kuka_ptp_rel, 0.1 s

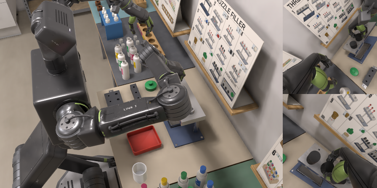R joints 105 12 -100 107 -115 80 -85, 454 49 217, -1 0 -100, 100 8 -1, 32, tips 16 21 124, 24 67 125, 6 70 125, -10 40 61, -21 40 55. L joints 144 82 -120 125 95 -71 24, 393 304 315, -1 0 -100, -94 35 0, 46, tips 16 -16 124, 24 -77 126, 6 -77 125, -10 -40 66, -21 -39 60. Torso joints 389. Base. Camera 126 -814 1151, 15 66 -74, 96 -27 -5

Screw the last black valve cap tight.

R: PTP_REL {A1 -0.20, A2 -3.56, A3 0.10, A4 -3.92, A5 2.90, A6 6.22, A7 8.94}
R: GRIP(17.4)
R: SET_ring({ring_x 0.1, ring_y 0.5, ring_z -1.6})
L: PTP_REL {A1 0.01, A2 -0.03, A3 0.01, A4 0.02, A5 0.00, A6 0.00, A7 0.05}
L: GRIP(46.1)
